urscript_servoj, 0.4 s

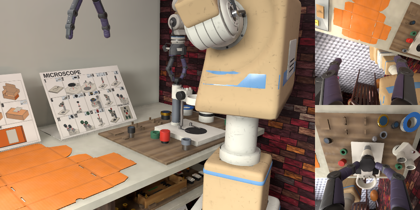R joints 129 39 -125 116 -69 22 -88, 360 -297 243, 0 0 -100, -35 -94 0, 34, tips 0 -26 145, 0 25 146. L joints 159 24 -136 97 -78 57 -127, 350 289 438, 0 0 -100, 0 -100 0, 126, tips 0 75 146, 0 -74 147. Torso joints 531. Base. Camera -192 939 452, 45 -86 -24, -88 -47 1
servoj([2.2516, 0.6859, -2.1833, 2.0180, -1.2117, 0.3808, -1.5439]) # right
rq_move(186) # right
set_thumb([0.000, -0.026, 0.145]) # right
set_index([0.000, 0.025, 0.146]) # right
servoj([2.7764, 0.4207, -2.3660, 1.6996, -1.3688, 0.9972, -2.2092]) # left
rq_move(0) # left
set_thumb([0.000, 0.075, 0.146]) # left
set_index([0.000, -0.074, 0.147]) # left
set_torso([0.531])
set_base([0.000, 0.000, 0.0000])

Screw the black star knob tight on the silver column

servoj([2.2136, 0.7049, -2.1177, 2.0139, -1.2683, 0.3655, -0.6142]) # right
rq_move(216) # right
set_thumb([0.000, -0.002, 0.136]) # right
set_index([0.000, -0.008, 0.131]) # right
servoj([2.7773, 0.4205, -2.3657, 1.6999, -1.3693, 0.9977, -2.2092]) # left
set_base([0.000, 0.000, 0.0006])
